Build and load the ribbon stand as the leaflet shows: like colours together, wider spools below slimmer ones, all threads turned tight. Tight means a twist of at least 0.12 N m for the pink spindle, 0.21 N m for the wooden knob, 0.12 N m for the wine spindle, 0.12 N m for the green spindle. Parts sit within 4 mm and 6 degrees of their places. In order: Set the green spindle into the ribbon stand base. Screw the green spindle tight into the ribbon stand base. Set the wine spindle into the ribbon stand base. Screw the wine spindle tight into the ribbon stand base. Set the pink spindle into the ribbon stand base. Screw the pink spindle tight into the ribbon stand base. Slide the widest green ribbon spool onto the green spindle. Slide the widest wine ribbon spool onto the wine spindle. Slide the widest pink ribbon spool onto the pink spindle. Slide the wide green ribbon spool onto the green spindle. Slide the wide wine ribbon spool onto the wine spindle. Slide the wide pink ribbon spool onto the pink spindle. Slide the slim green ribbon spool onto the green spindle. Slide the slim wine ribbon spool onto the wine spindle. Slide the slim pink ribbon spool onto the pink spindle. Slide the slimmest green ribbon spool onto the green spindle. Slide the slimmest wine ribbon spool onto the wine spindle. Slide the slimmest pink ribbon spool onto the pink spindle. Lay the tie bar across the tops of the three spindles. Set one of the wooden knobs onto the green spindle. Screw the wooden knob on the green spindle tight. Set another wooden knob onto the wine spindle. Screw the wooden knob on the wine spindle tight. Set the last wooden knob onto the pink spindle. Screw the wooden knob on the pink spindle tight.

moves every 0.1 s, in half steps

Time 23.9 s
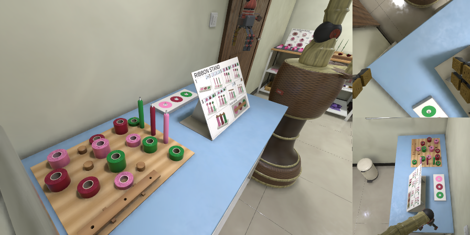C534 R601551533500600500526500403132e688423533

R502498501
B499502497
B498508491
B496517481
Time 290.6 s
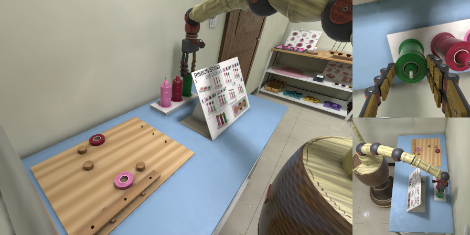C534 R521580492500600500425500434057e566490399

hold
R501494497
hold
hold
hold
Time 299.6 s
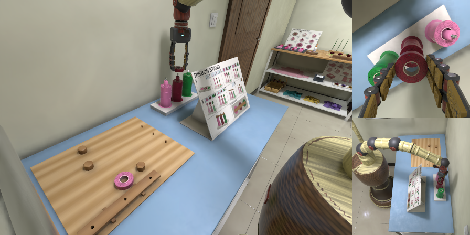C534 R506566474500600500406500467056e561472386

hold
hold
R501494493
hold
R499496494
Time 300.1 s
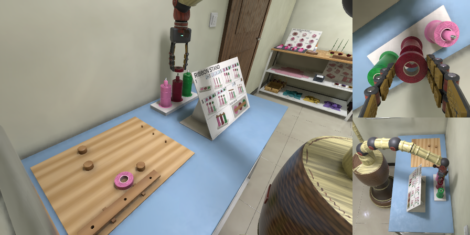C534 R506566474500600500406500467056e561472386

R500496496
hold
R501498497
R500508496
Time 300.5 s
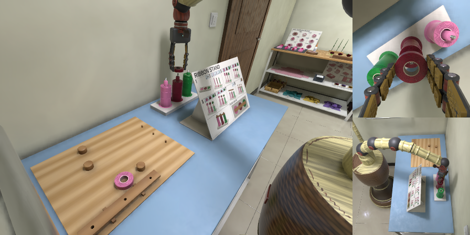C534 R506566474500600500406500467056e560472386

R500518496
R500528496
R500532496
R500534496
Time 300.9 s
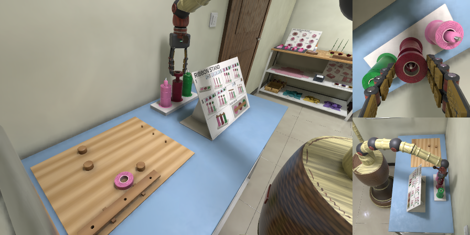C534 R506573474500600500406500467056e560474387

R501532497
R503528496
R503522496
R501516497
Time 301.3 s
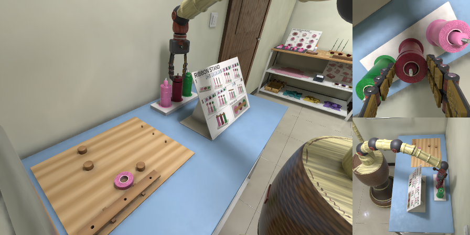C534 R506579474500600500406500467056e559477388

R500508496
R500502496
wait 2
R503496496500500500514
hold
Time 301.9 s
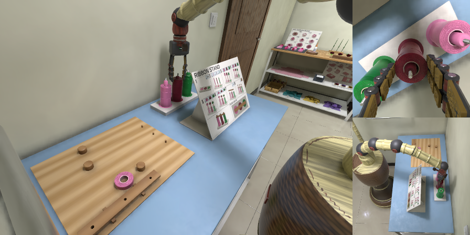C534 R506580474500600500406500467056e559478388

hold
hold
hold
hold
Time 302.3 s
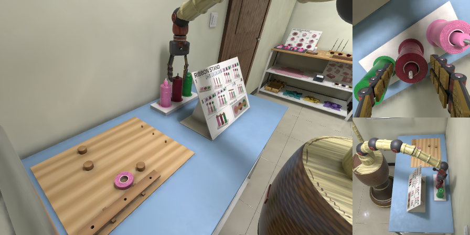C534 R506580474500600500406500467070e559478388

R501496497
hold
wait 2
R500476496
R501456493
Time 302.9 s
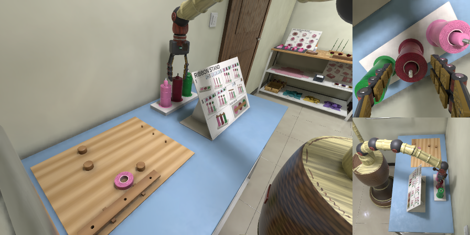C534 R505578474500600500406500467070e559478388

R496434480
R490430457500498500500
R479442429
R474464407
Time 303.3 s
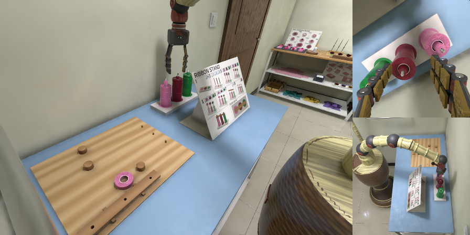C534 R503567464500600501406500466070e560467381

R471490393499498498500
R470502391
R470514391497498499500
R471518393498496501500
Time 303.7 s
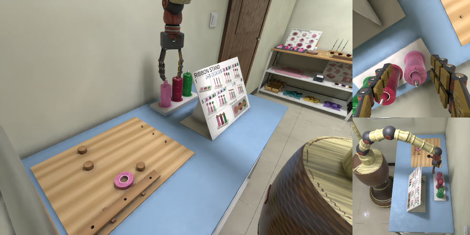C534 R496568442500600500407500464070e558456369

R471524393
R470524391
R471526393498496501500
R471526393
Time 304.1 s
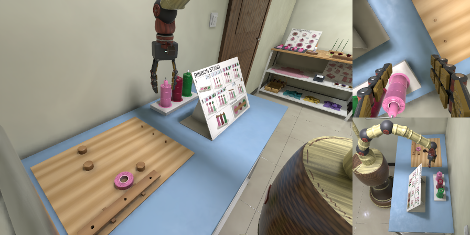C534 R490574421500600501408500462070e555451359

R472526395500496500500
R472526395
R472526395497496499500
R472526395
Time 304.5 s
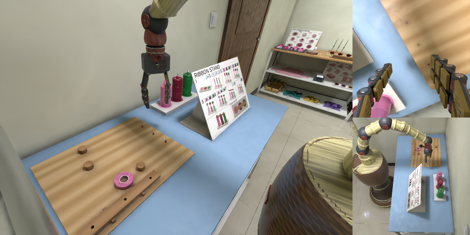C534 R483580399500600500408501460070e552449349

R470526396498496501500
R472528395
R473526396498496501500
R473526396
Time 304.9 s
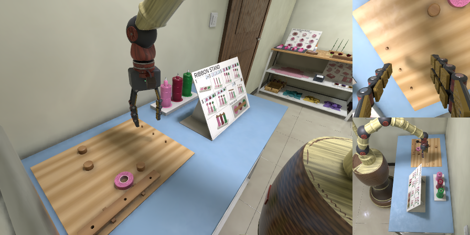C534 R477587377500600501409501458070e547449340

R471526397498496501500
R473526396
R473526396
R474526398498498501500
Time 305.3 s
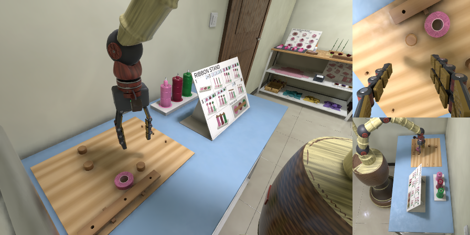C534 R470593356501600501410501457070e542450330

R474526403
R475526409498498501500
R481526424
R487526443
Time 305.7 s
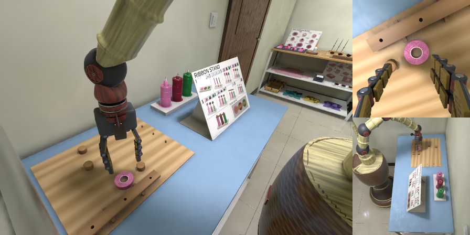C534 R465599338501600500410501456070e536454322

R492522468
R499518487
R503508496
hold
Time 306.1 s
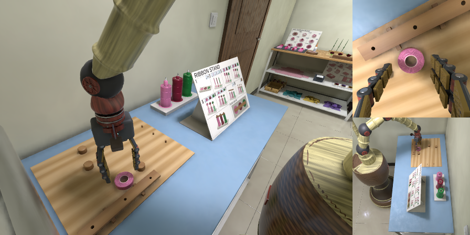C534 R464603335501600500410500456070e534456320

R502496499
hold
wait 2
R502496504
R504496507
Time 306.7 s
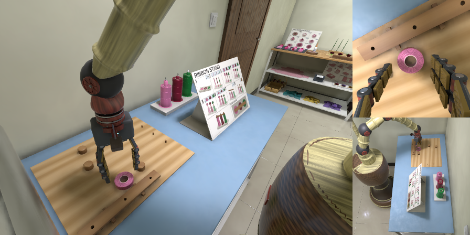C534 R464603336500600500410500456070e534456320

hold
hold
hold
R504508498
R504520498
